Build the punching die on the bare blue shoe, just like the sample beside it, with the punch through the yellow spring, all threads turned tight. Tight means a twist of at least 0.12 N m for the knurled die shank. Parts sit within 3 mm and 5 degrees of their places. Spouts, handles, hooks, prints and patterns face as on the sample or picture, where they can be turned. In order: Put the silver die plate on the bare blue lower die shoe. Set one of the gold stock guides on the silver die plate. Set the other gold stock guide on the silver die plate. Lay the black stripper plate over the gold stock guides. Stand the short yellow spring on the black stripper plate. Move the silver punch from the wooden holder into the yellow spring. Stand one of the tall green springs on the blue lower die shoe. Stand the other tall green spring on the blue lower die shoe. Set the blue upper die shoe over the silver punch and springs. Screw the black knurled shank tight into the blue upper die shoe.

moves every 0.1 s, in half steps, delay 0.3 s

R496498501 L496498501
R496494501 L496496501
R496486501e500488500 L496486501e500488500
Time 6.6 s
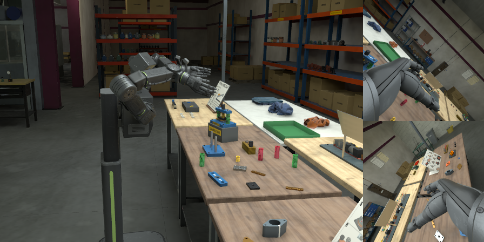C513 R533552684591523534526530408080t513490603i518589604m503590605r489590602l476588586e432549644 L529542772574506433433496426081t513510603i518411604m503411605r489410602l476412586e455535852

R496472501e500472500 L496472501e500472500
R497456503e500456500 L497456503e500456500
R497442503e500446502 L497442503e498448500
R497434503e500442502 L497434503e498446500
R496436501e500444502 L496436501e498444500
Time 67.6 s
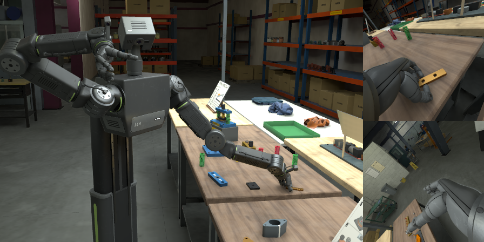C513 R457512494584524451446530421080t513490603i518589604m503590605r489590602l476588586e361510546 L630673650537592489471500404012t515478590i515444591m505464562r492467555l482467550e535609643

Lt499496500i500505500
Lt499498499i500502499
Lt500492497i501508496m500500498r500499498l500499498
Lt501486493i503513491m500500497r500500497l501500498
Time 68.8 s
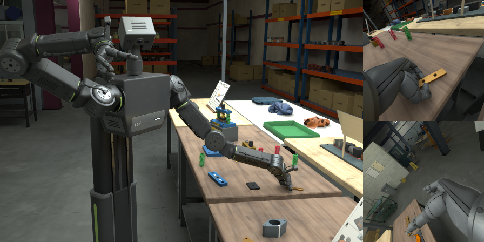C513 R457512495584524451446530421080t513490603i518589604m503590605r489590602l476588586e361510546 L629673650537592489471500404006t515475590i515450592m505464557r492467551l482467546e534609643

L425422552499496496500t501490495i502511494
L419440578499494496500t501488494i503512492m500499498
L419458596499492494500t501486493i503513491r499499499l500499499
L420472610499490494500t501485492i503515490e427536547
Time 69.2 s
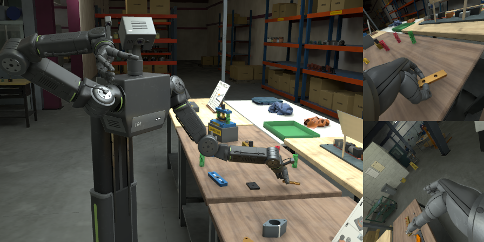C513 R457512495584524451446530422080t513490603i518589604m503590605r489590602l476588586e361510546 L624664653537592489471500404006t515475591i515450592m505463554r492466549l482467544e525616642

L421478616499488494500t502483491i503516489
L422480620499488494500r500499499
L422480620501488494500
L422480618500490492500
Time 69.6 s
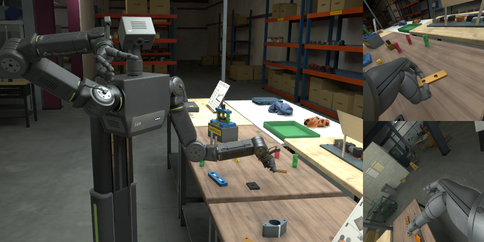C513 R457512495584524451446530421080t513490603i518589604m503590605r489590602l476588586e361510546 L611655667541591489475500403006t515475590i515450592m505463553r492465548l482465543e511624647

L422480618500490492500e436512553
L422480618498490492500e439508555
L422482618499488494500e440504554
L422480618499488494500e444500552
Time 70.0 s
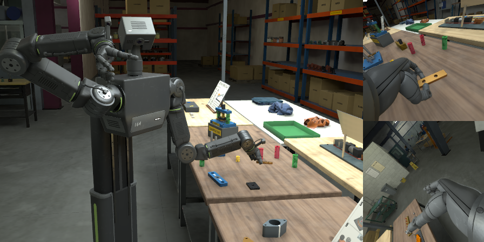C513 R457512495584524451446530421080t513490603i518589604m503590605r489590602l476588586e362510546 L598652687545589491481500402006t515475591i515450592m505463553r492464547l482465543e500627655

L422482618501488494500e444496552
L422480618501488494500e446492551
L421480616500488492500e446490551
L421480616500488492500
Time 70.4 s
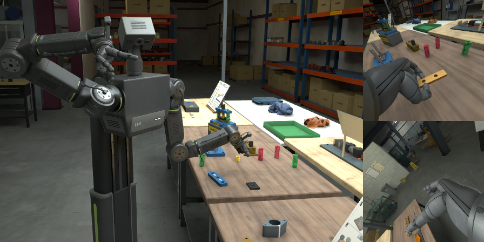C513 R457512495584523451446530421080t513490603i518589604m503590605r489590602l476588586e362510546 L585649706549587493487499401006t515475591i515450592m505463553r492464547l482465543e490628664

L421482616501490494500
L424480618501490494500
L424480618501488494500
L423482616500488492500e458476550
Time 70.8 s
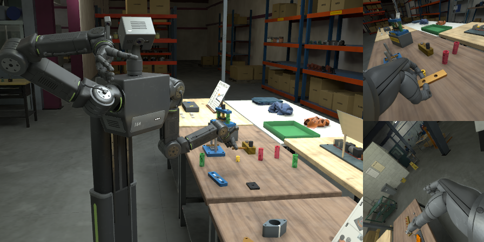C513 R457512495584523451446530421080t513490603i518589604m503590605r489590602l476588586e362510546 L572645726553585496494499400006t515475591i515450592m505463553r492464547l482465543e481627673

L421482616501488494500e458472552
L421482616501488494500e461470554
L421480616501488494500e466468551
L423480616502488491500e468468550
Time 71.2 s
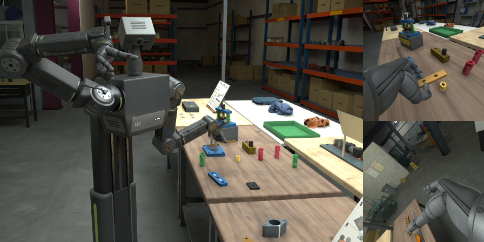C513 R457512495584523451446530421080t513490603i518589604m503590605r489590602l476588586e362510546 L560642746557582499500499400006t515475591i515450592m505463553r492464547l482465543e474623682

L427482613503490493500
L439494602503490493500
L455512584501492496500
L485540559
